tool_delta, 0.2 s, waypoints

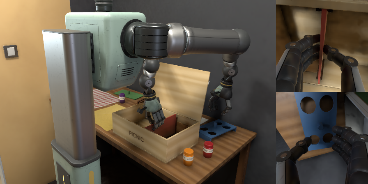R 446 500 1159, -10 99 9, -55 -13 83, 43, tips 0 -32 145, 23 30 147, 0 30 147, -23 30 147. L 87 525 1033, 19 98 2, -66 11 74, 1, tips 0 10 144, 23 -9 147, 0 -9 146, -23 -9 146. Base. Camera 1437, 0 32 95, 100 0 0

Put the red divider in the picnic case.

R500500500500500500501t500499500i500500500m500500500r500500500 L500500500500500500499t500490496i500508497m500506498r500508497 B500500500
